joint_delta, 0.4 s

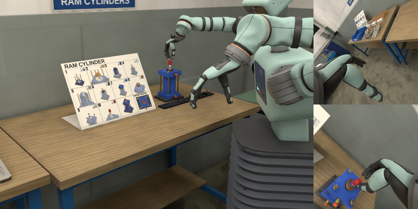R joints 105 108 -90 105 -134 91 -136, 480 -523 235, 0 0 -100, 66 -75 0, 21, tips 12 23 105, 18 56 105, 3 56 105. L joints 74 147 -50 131 129 -69 57, 328 436 309, 0 0 -100, -94 -35 0, 81, tips 13 10 103, 18 -89 104, 3 -90 105. Torso joints 202. Base. Camera 400 1237 576, 8 -94 -33, -100 -9 1

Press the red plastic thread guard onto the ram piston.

R486500494508500479522486t500507500i500492500m500492500 B500500500
